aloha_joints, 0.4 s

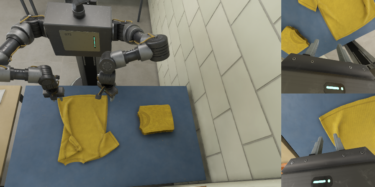R joints 103 21 -113 133 -69 -4 15, 385 -160 908, 2 0 -100, -6 100 0, 35. L joints 127 23 -110 120 -69 27 141, 442 155 1082, 0 0 -100, -71 -70 0, 60. Torso joints 725. Base. Camera 926 159 2075, -44 17 -88, 7 99 15
[2.215, 0.400, -1.912, 2.088, -1.210, 0.476, 2.453, 0.54, 1.806, 0.373, -1.978, 2.319, -1.196, -0.074, 0.266, 0.32, 0.725, 0.000, 0.000, 0.000]

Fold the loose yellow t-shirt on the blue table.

[2.215, 0.401, -1.912, 2.087, -1.210, 0.477, 2.452, 0.54, 1.759, 0.386, -2.030, 2.430, -1.184, -0.169, 0.398, 0.32, 0.724, 0.000, 0.000, 0.000]
